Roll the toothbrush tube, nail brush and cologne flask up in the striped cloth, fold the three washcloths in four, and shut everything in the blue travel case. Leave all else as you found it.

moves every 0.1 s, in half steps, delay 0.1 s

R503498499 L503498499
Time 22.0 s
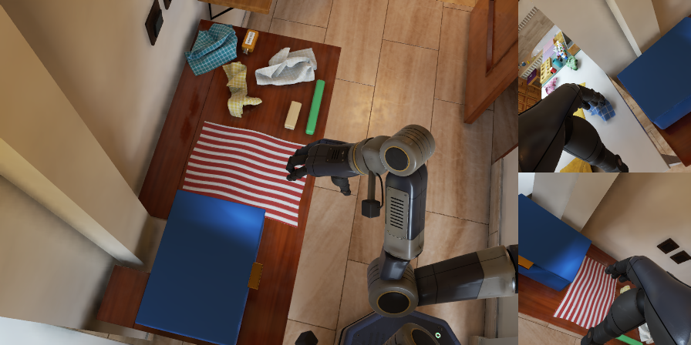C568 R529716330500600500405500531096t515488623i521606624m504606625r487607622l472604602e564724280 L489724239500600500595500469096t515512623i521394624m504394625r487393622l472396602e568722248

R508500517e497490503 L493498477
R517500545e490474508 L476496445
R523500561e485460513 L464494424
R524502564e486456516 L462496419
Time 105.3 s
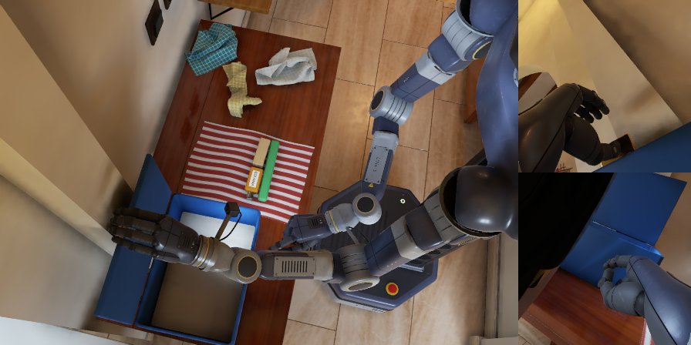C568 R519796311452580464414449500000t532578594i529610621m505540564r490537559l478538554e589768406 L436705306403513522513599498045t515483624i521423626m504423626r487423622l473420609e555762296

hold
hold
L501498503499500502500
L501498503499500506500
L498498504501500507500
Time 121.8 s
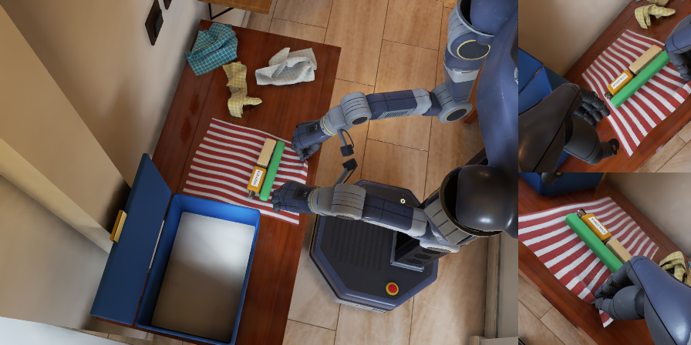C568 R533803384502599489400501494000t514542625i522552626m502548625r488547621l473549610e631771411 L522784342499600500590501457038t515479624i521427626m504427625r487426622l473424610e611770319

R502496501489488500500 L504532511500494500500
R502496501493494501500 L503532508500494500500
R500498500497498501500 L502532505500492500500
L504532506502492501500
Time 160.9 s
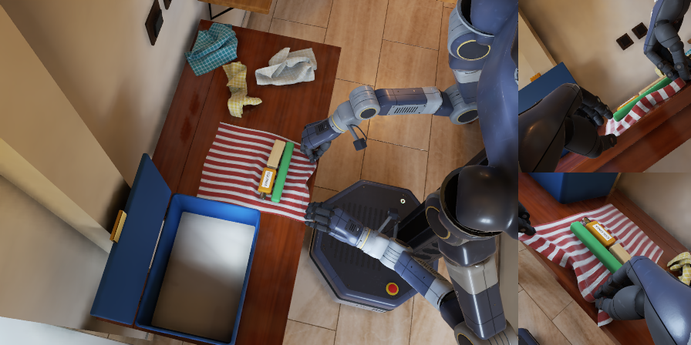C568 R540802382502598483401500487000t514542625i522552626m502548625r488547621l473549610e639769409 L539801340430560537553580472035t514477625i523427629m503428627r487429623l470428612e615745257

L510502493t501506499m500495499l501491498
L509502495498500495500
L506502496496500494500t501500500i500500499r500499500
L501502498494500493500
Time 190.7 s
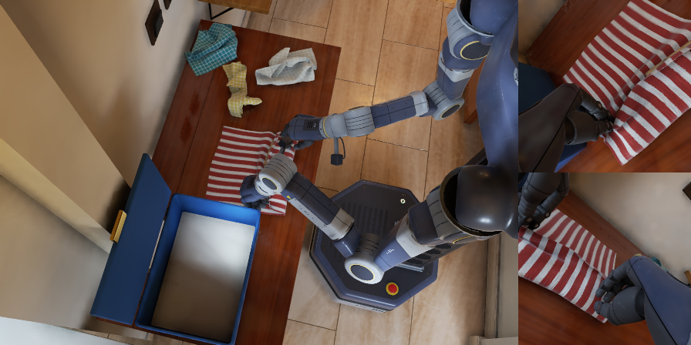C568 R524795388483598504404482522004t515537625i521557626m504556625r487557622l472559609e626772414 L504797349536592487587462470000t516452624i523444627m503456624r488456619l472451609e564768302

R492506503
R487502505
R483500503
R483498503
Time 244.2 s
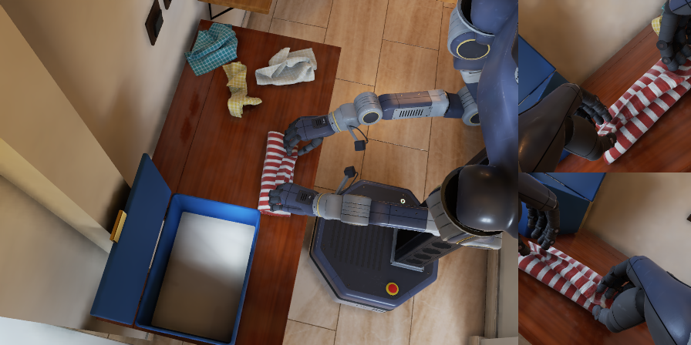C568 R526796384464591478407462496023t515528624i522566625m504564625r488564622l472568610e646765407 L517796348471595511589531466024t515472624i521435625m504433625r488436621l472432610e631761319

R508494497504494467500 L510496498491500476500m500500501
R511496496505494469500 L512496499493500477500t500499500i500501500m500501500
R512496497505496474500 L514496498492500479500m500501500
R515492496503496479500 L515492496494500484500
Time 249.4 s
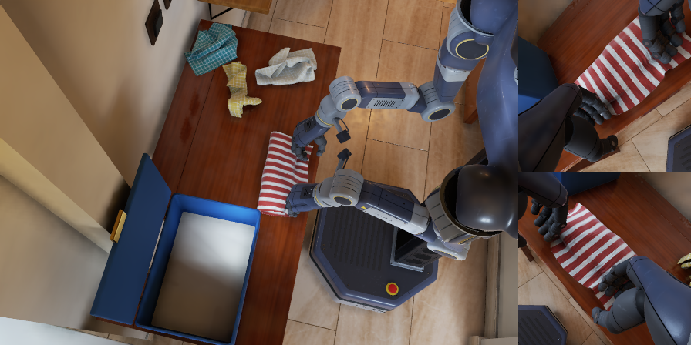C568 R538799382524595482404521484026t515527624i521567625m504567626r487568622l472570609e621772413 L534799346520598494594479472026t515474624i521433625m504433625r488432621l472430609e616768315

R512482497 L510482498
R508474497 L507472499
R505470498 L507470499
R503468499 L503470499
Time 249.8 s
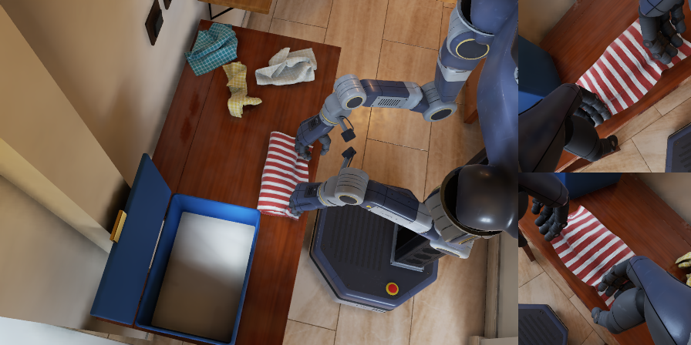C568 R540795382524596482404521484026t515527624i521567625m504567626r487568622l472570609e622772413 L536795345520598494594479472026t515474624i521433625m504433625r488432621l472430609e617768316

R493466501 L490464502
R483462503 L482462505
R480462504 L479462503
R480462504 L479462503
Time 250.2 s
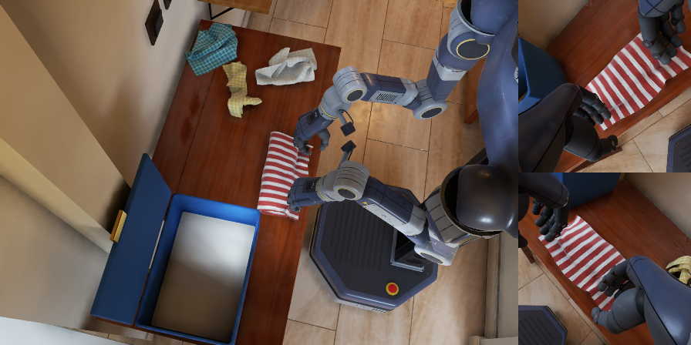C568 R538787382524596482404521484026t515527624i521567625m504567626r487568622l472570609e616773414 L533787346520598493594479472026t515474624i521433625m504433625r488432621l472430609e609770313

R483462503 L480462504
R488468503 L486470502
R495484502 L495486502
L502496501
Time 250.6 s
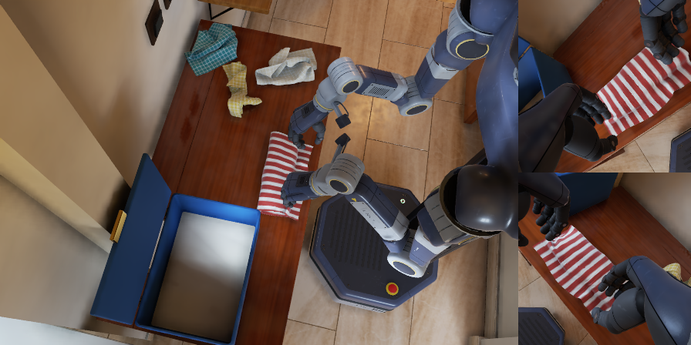C568 R534780383524596483404521484026t515527624i521567625m504567626r487568622l472570609e606772417 L529780346520598493594479472026t515474624i521433625m504433625r488432621l472430609e592773306

hold
hold
R503498521502498505500 L498500505501500503500t500508500i500492500m500492500r500492500l500492500
R505498542503498508500 L492502512502498505500t500516500i500483500m500486500r500485500l500484500
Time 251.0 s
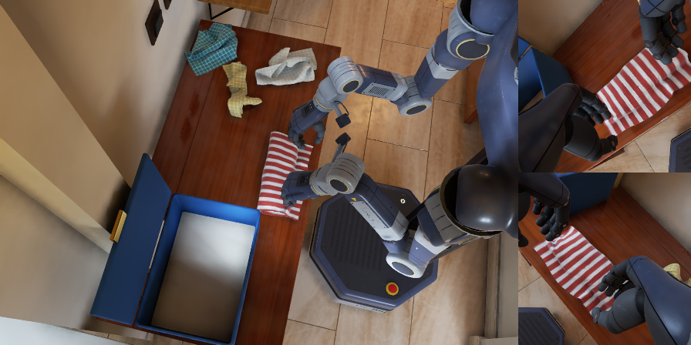C568 R534780384524596483404521484026t515527624i521567625m504567626r487568622l472570609e606772417 L529780347520598494594479472026t515474624i521433625m504433625r488432621l472430609e592773306

R506498549502498510500 L493502515t500523500i500477500m500479500r500478500l499478499
R506498549504498511500 L496500514500498504500t500523500i500474500m500476500r500479501l500477495
R504496548504498511500 L494500513502498505500t500521499i500477498m500478500r500477500l500482493
R505496546505498509500 L494502513502498505500t500515499m500482500r500484500l501491495
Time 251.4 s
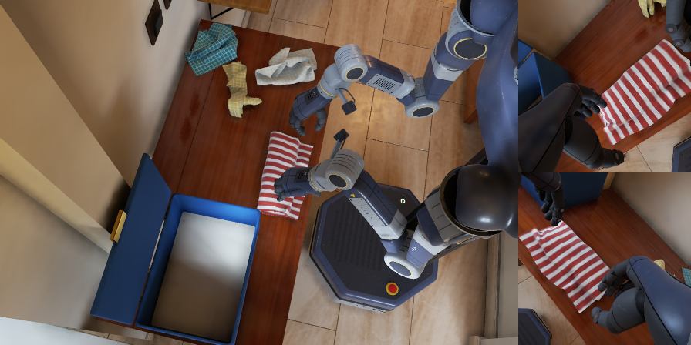C568 R535780395516598485402514483026t515527624i521567625m504567626r487568622l472570609e612773415 L527780350516599495595483473079t515499625i521404626m504407626r488407622l472403606e590772306

R505498546505498509500 L494502513t500510499i500494499r500490499l500495497
R504498548504496511500 L496500514500498504500
R506496549504496511500 L495502515502496505500
R507496547504498511500 L495504515
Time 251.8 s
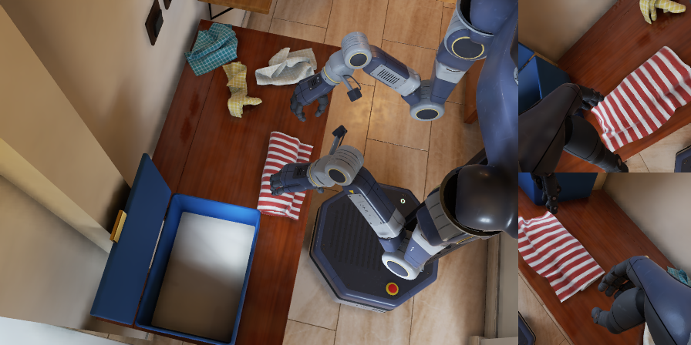C568 R535779406509599489402507481026t515527624i521567625m504567626r487568622l472570609e616773413 L525781353513599496596486475096t515512623i521394624m504393626r488393622l472399604e589772305

R505498546505498509500 L495504515500498504500
R505498546505496509500 L495504515502498505500
R498498548506490507500 L495504515502498505500
R492498547509482504500 L494504517
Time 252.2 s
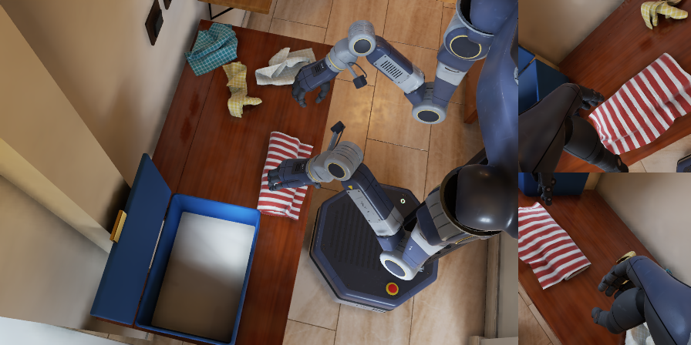C568 R536779417502600492403501478026t515527624i521567625m504567626r487568622l472570609e619772411 L524782357510599497597489476096t515512623i521394624m504393626r488393621l472398604e588772305

R490498546510478502500 L494504517501498503500
R492498542510478502500 L493504515500496504500
R496500524505486502500 L495504515502496505500
L495502515502498505500
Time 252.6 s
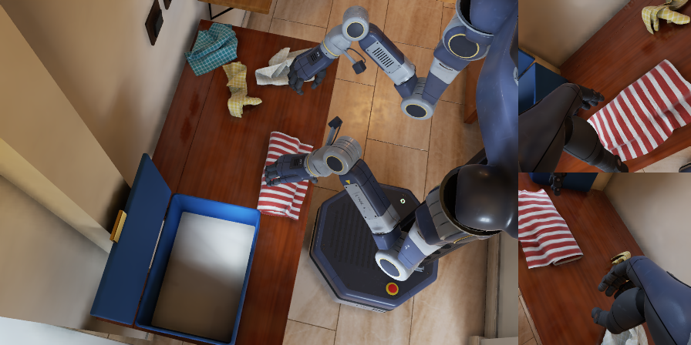C568 R533779427501600500407501463026t515527624i521567625m504567626r487568622l472570609e612773415 L522783361507600497597492478096t515512623i521394624m504393626r488393621l472398604e585772305

R503498499 L495504515500498504500
L495504515501498503500
L495504515503498503500
L494504517502498505500
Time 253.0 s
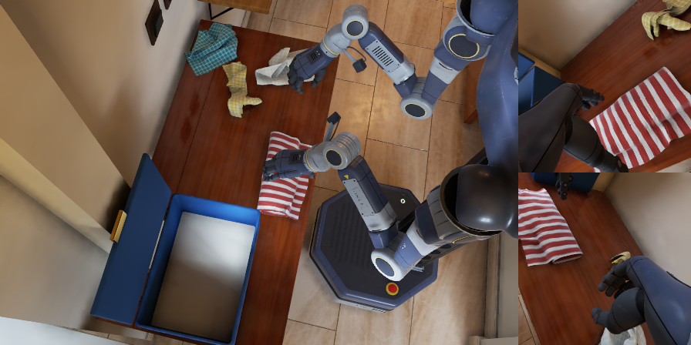C568 R533779427501600500407500462026t515527624i521567625m504567626r487568622l472570609e612773415 L520784364505600499598495480096t515512623i521394624m504393626r488393621l472398604e583772304

L494504517500498504500
L495504515500496504500
L495504515
L493504515501498503500
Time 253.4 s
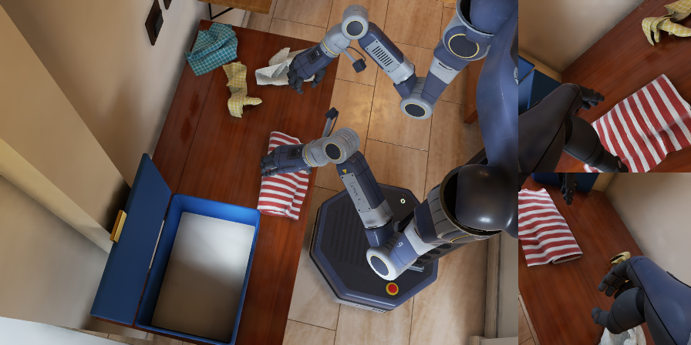C568 R533779427501600500407500462026t515527624i521567625m504567626r487568622l472570609e612773415 L519786368501600499598499482096t515512623i521394624m504393626r488393621l472398604e580772304

L495508511
L497510507501500503500
L496512505e497498497
L497512503
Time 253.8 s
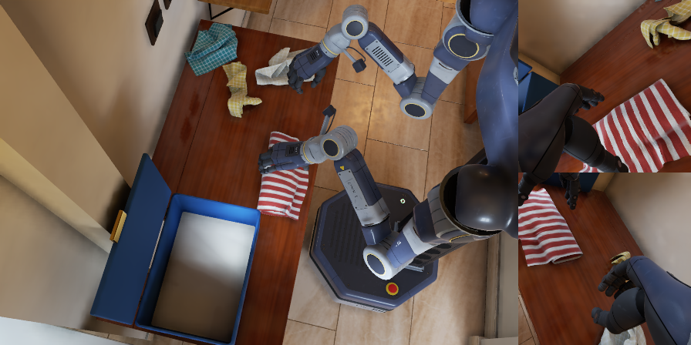C568 R533779427501600499407500462026t515527624i521567625m504567626r487568622l472570609e612773415 L517788371500600500598500483096t515512623i521394624m504393626r488393621l472398604e578771305

L497510503
L498512504
L498506504
L500500500
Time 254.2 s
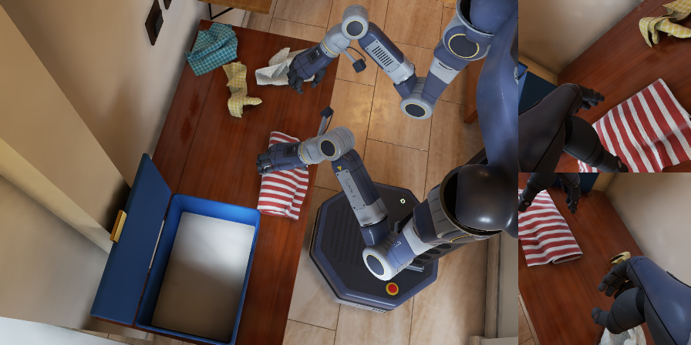C568 R533779427501600499407500462026t515527624i521567625m504567626r487568622l472570609e612772415 L516790372500600500598500483096t515512623i521394624m504393626r488393621l472398604e577771304

hold
hold
L501510498
L502520496
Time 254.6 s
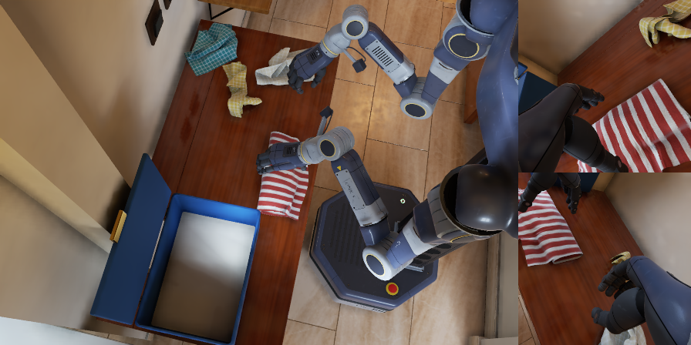C568 R533779427501600499407500462026t515527624i521567625m504567626r487568622l472570609e612772415 L516790372500600500598500483096t515512623i521394624m504393626r488393621l472398604e577771304

L502524496
L500524496
L500524496
L501524494
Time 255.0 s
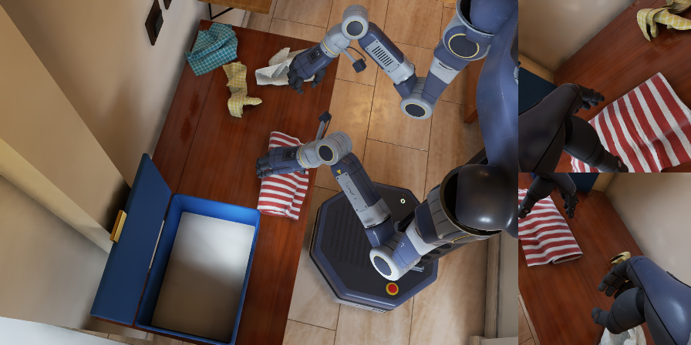C568 R533779427501600499407500462026t515527624i521567625m504567626r487568622l472570609e612772415 L516796371500600500598500483096t515512623i521394624m504393626r488393621l472398604e582772304

L502522496
L501520498
L501520498
L503518499
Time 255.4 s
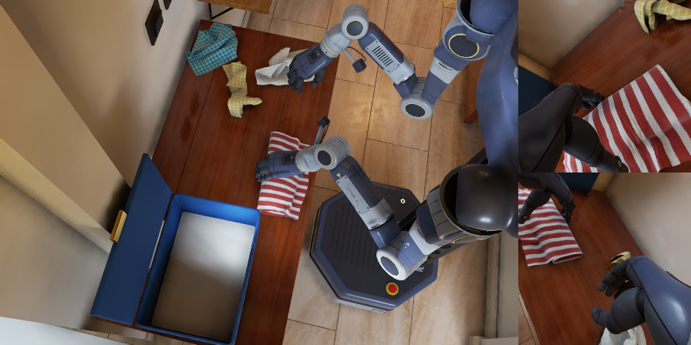C568 R533779427501600499407500462026t515527624i521567625m504567626r487568622l472570609e612772415 L515801371500600500598500483096t515512623i521394624m504393626r488393621l472398604e586772305

L503510499
hold
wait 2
Lt500487501i500508501m500509499r500509500l500508504
Lt500483501i500512501m500512499r500512500l500511505
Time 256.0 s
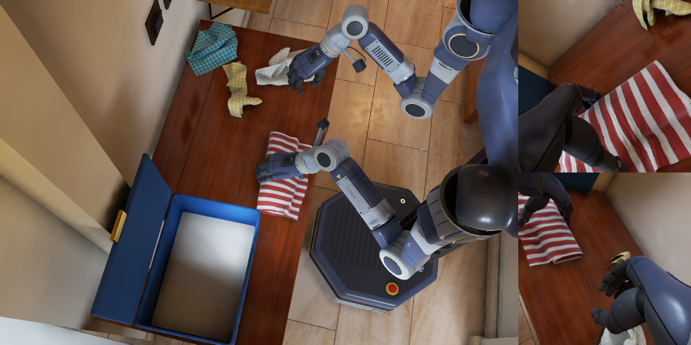C568 R533779427501600499407500462026t515527624i521567625m504567626r487568622l472570609e612772415 L516803371500600500598500483096t515512623i521394624m504393626r488393621l472398604e588772305

Lt500485501i500513501m500512500r500512500l500511504
Lt500488500i500512500m500513500r500512500l500511502
Lt500493500i500512500m500513501r500512500
Lt500494500i500511500m500512500r500512500l500506500
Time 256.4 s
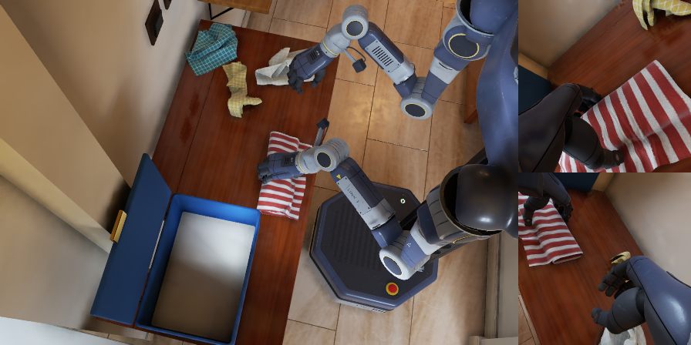C568 R533779427501600499407500462026t515527624i521567625m504567626r487568622l472570609e612772415 L515803371500600500598500483071t515494624i521409626m504407625r488408622l472412609e588772305

Lt500495500i500504500m500505500r500505500
Lt500499500i500504500m500505500r500505500
Lt500499500m500505500
hold
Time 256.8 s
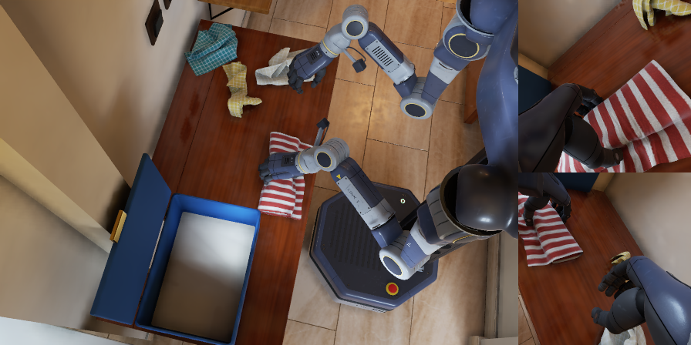C568 R533779427501600499407500462026t515527624i521567625m504567626r487568622l472570609e612772415 L516803371500600500598500483062t515493624i521418626m504415626r488416622l472418609e588772305

Lt500494500m500501499r500505500l500503500
Lt500482499i500507499m501504499
Lt501472497i500512498m501507498
Lt501468496i500514498m501509499l500501500
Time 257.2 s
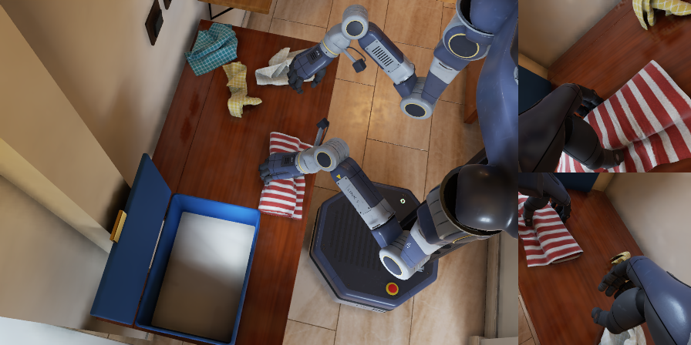C568 R533779427501600499407500462026t515527624i521567625m504567626r487568622l472570609e612772415 L516803371500600500598500483061t516494624i521420625m504416625r487419622l472420609e588772305

Lr500504499l500501500
Li499514498
Ll500501500
Lr500504500
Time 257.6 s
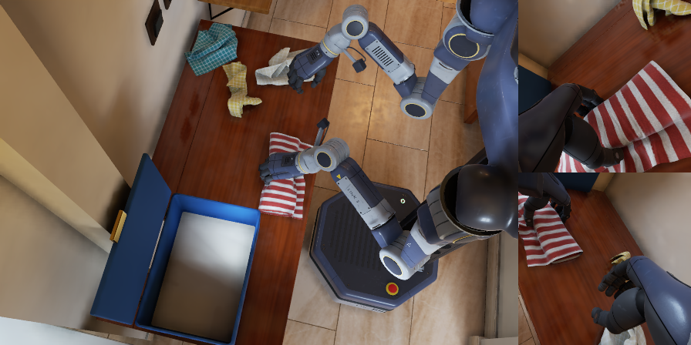C568 R533779427501600499407500462026t515527624i521567625m504567626r487568622l472570609e612772415 L516803371500600500598500483059t516493624i521421625m504416625r487418622l472421609e588772305

Lt501469495
hold
hold
L500494500m500511498l500502500
L500488500
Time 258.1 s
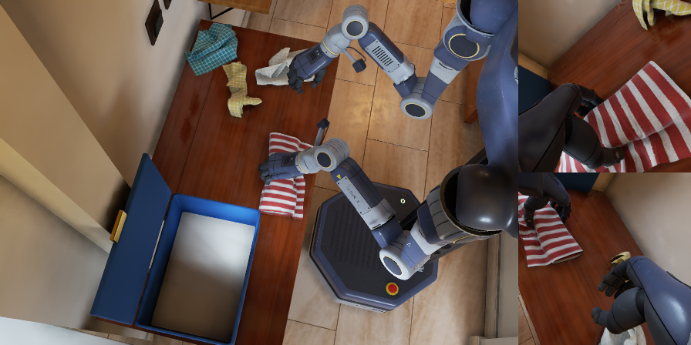C568 R533779427501600499407500462026t515527624i521567625m504567626r487568622l472570609e612772415 L516803371500600500598500483059t517492624i521421625m504415625r487418622l472421609e588772305

L501484498t500469495i500515498
L503484499
L503484499
L503482499
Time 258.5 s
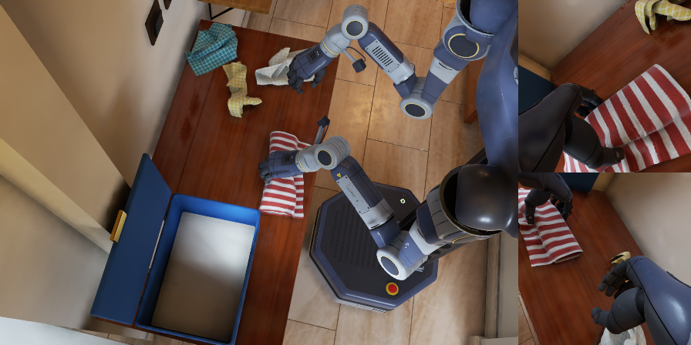C568 R533779427501600499407500462026t515527624i521567625m504567626r487568622l472570609e612772415 L515800371499600500598501483060t517492624i521421625m504415625r487418622l472423609e586772305

L503482499
L502484501
L502484501499500497500
L501484498
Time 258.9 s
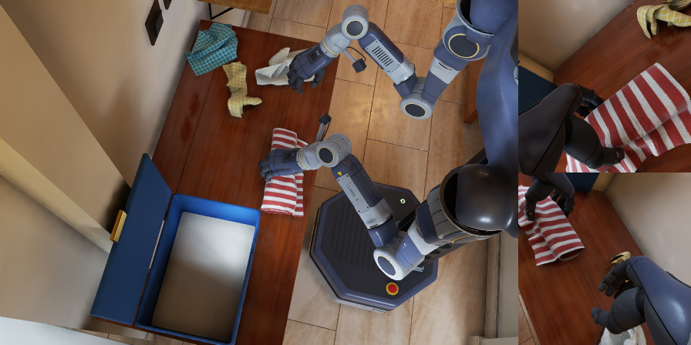C568 R533779427501600499407500462026t515527624i521567625m504567626r487568622l472570609e612772415 L516797371499600500598501483060t518492624i521421625m504415625r487418622l472423609e584772305

L502484496
L503484499501500498500
hold
hold
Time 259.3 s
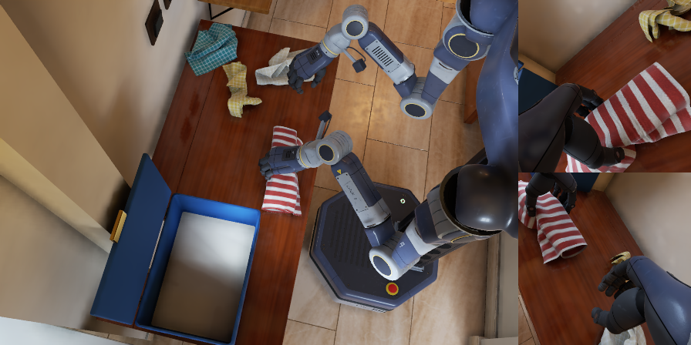C568 R533779427501600499407500462026t515527624i521567625m504567626r487568622l472570609e612772415 L515794371500600500598500483060t518492624i521421625m504415625r487418622l472423609e581772304

L501498498
hold
hold
hold
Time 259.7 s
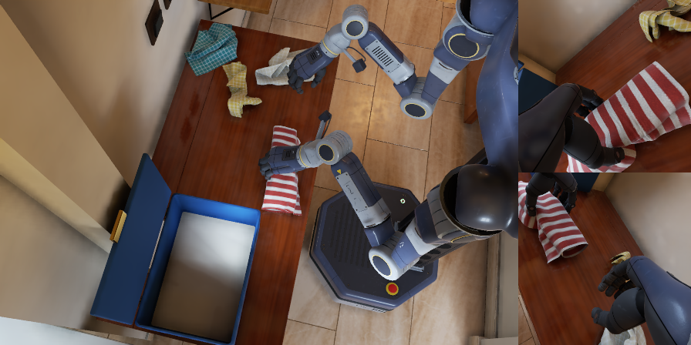C568 R533779427501600499407500462026t515527624i521567625m504567626r487568622l472570609e612772415 L515794371500600500599500483060t518492624i521421625m504415625r487418622l472423609e581772304

hold
hold
hold
hold
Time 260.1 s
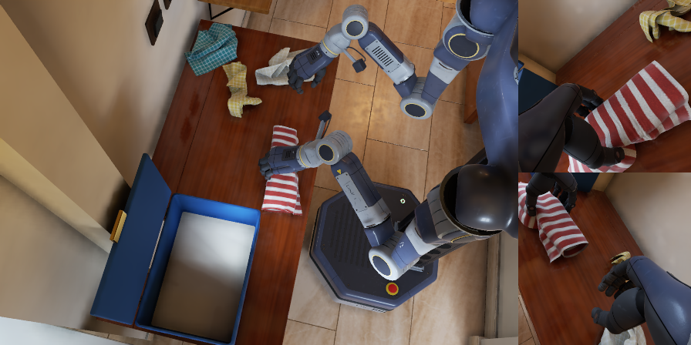C568 R533779427501600499407500462026t515527624i521567625m504567626r487568622l472570609e612772415 L515794371500600500599500483059t518492624i521421625m504415625r487418622l472423609e581772304

hold
hold
hold
hold
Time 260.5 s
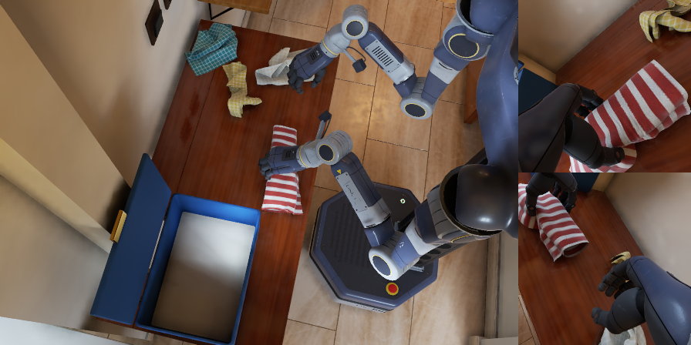C568 R533779427501600499407500462026t515527624i521567625m504567626r487568622l472570609e612772415 L515794371500600500599500483059t518492624i521421625m504415625r487418622l472423609e581772304

hold
hold
hold
hold
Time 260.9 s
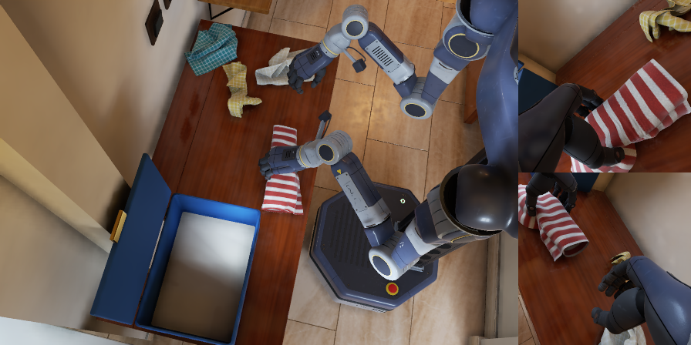C568 R533779427501600499407500462026t515527624i521567625m504567626r487568622l472570609e612772415 L515794371500600500599500483059t518492624i521421625m504415625r487418622l472423609e581772304

hold
hold
hold
hold
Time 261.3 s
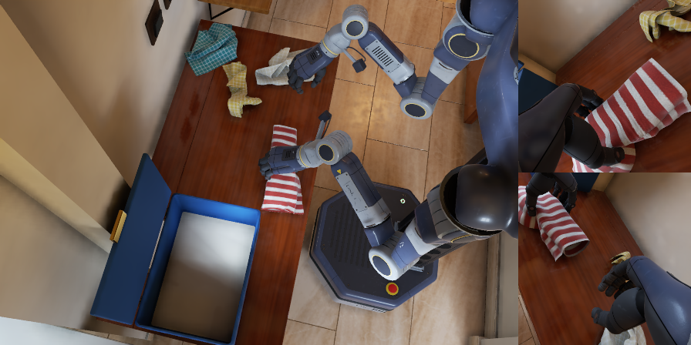C568 R533779427501600499407500462026t515527624i521567625m504567626r487568622l472570609e612772415 L515794371500600500599500483059t518492624i521421625m504415625r487418622l472423609e581772304

L503504499
L503510499
L503512499
L503512499
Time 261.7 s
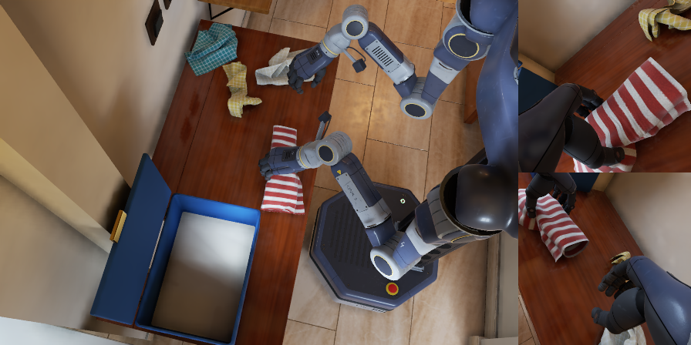C568 R533779427501600499407500462026t515527624i521567625m504567626r487568622l472570609e612772415 L515795371500600500599500483059t518492624i521421625m504415625r487418622l472423609e582772305

L501512498
L501512498
L501512498
L501512498
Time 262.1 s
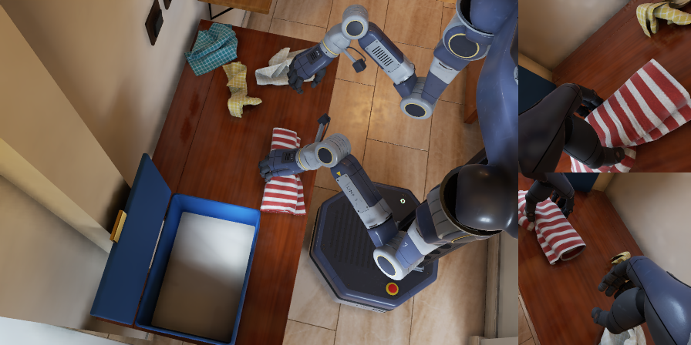C568 R533779427501600499407500462026t515527624i521567625m504567626r487568622l472570609e612772415 L515798371500600500598500483059t518492624i521421625m503415625r487418622l472423609e584772305

L503514499
L503514499
L501512498
L501510498
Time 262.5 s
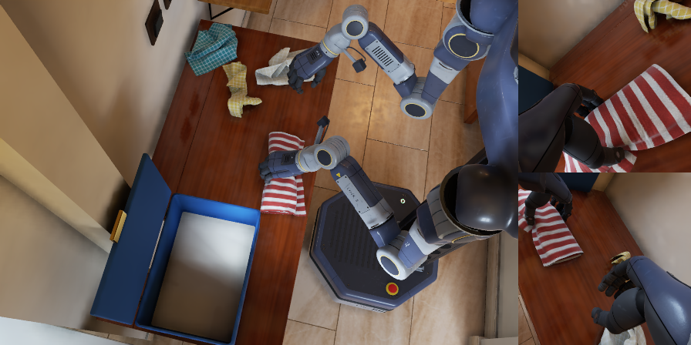C568 R533779427501600499407500462026t515527624i521567625m504567626r487568622l472570609e612772415 L515801371500600499599500483059t518492624i521421625m503415625r487418622l472423609e586772305

L503508499
hold
hold
L501498498
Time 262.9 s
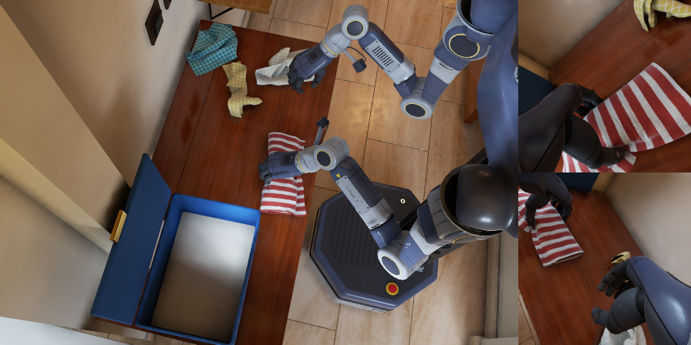C568 R533779427501600499407500462026t515527624i521567625m504567626r487568622l472570609e612772415 L515802371500600500598500483059t518492624i521421625m503415625r487418622l472423609e587772305

hold
L502500501
hold
hold
L501498498
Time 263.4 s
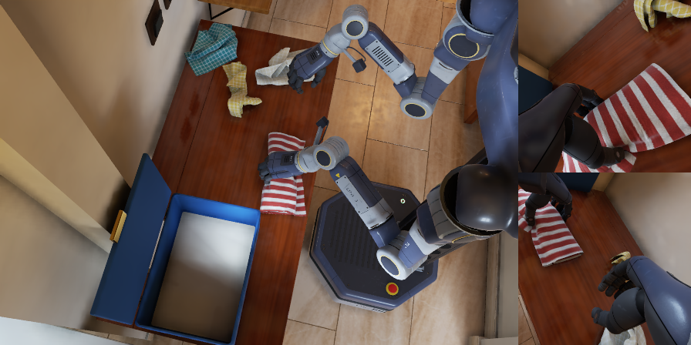C568 R533779427501600499407500462026t515527624i521567625m504567626r487568622l472570609e612772415 L515802371500600499598500483059t518492624i521421625m503415625r487418622l472423609e586772305

hold
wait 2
L503500499
L503500499500500500500t499472496i500512498m501509499r501502500l500499501
Lt498487500i500500501m501500500r501495501l501494500
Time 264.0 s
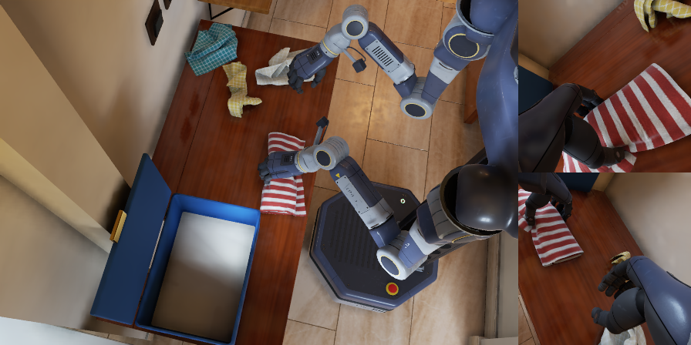C568 R533779427501600499407500462026t515527624i521567625m504567626r487568622l472570609e612772415 L515802371500600499599500483059t518492624i521421625m503415625r487418622l472423609e586772305

Lt497506501i500487501m501489500r501486500l501484498
Lt498512500i500481500m500485500r500484499l501482496
Lt498519499i500482499m500486500r500486499l500487497
Lt499512499i500490499m500493500r500493499
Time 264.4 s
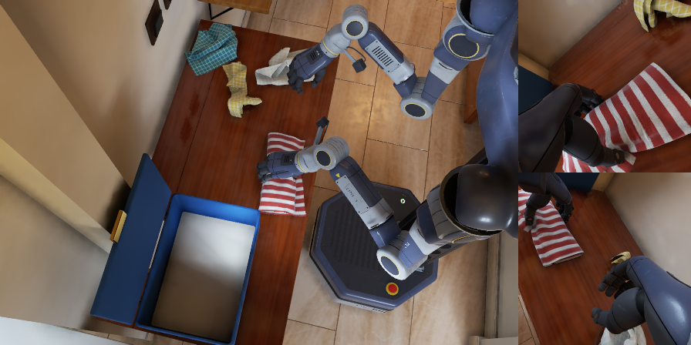C568 R533779427501600499407500462026t515527624i521567625m504567626r487568622l472570609e612772415 L515802371500600499598500483080t516499625i521406626m504403626r488404622l473405607e586772305

Lt500504499l500497499
Lm500501500l500497499
hold
hold
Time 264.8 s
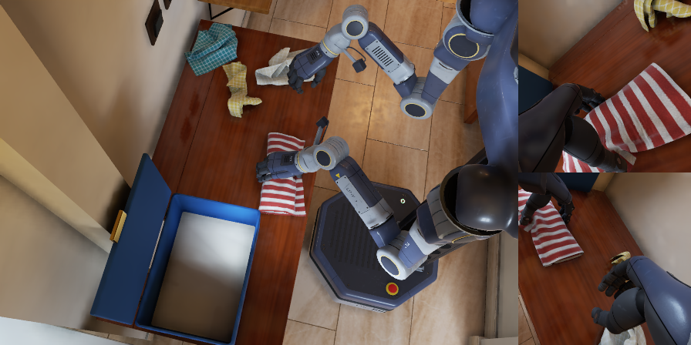C568 R533779427501600499407500462026t515527624i521567625m504567626r487568622l472570609e612772415 L515802371500600499598500483092t515506624i521399626m504399626r488399621l473401605e586772305

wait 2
L502498496
L503494493
L504490491
L504488491
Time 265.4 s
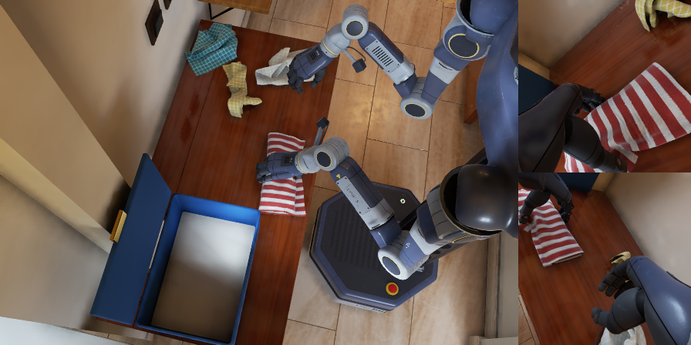C568 R533779427501600499407500462026t515527624i521567625m504567626r487568622l472570609e612772415 L515801370500600499598500483092t515507624i521399626m504400626r488399621l473401605e587772305

L499490487
L498496481
L499498478500502500500
L499498478
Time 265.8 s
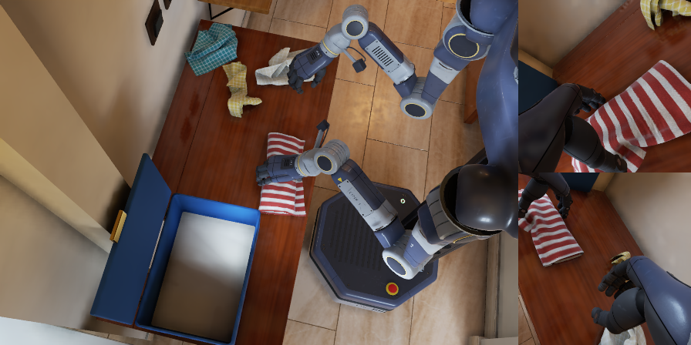C568 R533779427501600499407500462026t515527624i521567625m504567626r487568622l472570609e612772415 L515800367500600499598500482092t515507624i521399626m504400626r488399621l473401605e590772306

L498498479
L498498479500502500500
L499498487
hold
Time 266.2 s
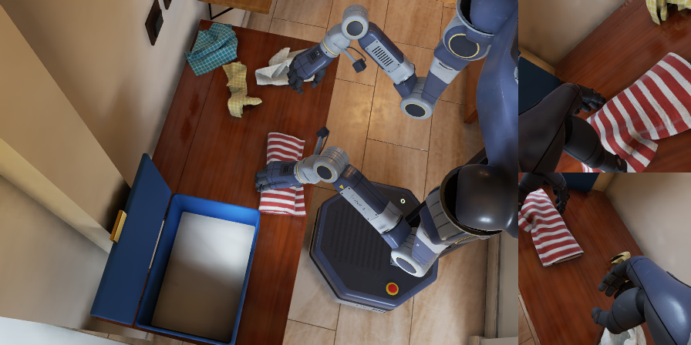C568 R533779427501600499407500462026t515527624i521567625m504567626r487568622l472570609e612772415 L514799362500600499598500481092t515507624i521399626m504400626r488399621l473401605e595772307

hold
L501504498500498500500
L502512496500496500500
L504514495500496500500
L504512495502496501500
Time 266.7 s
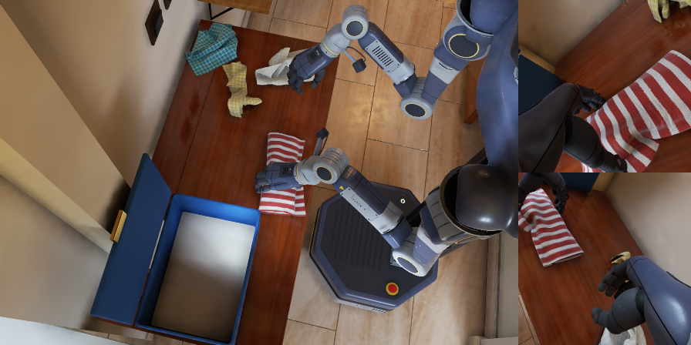C568 R533779427501600499407500462026t515527624i521567625m504567626r487568622l472570609e612772415 L514801362500600499598500482092t515507624i521399626m504400626r488399621l473401605e596772307

L502508496
L501502498
hold
hold
Lt500490501i500508500m500508500r500509500l500507503
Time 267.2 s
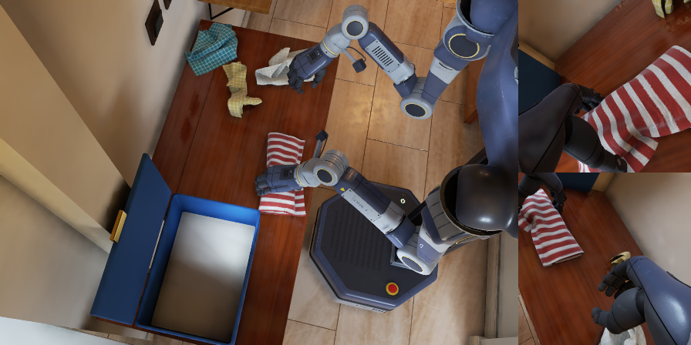C568 R533779427501600499407500462026t515527624i521567625m504567626r487568622l472570609e612772415 L515803361500600500599500484092t515507624i521399626m504400626r488399621l473401605e599772308

Lt500487501i500512500m500511500r500513500l500511504
Lt500488500m500511500r500513500l500511503
Lt500491500i500510500m500512500r500513500l499512501
Lt500491500i500511500m500512500r500512500
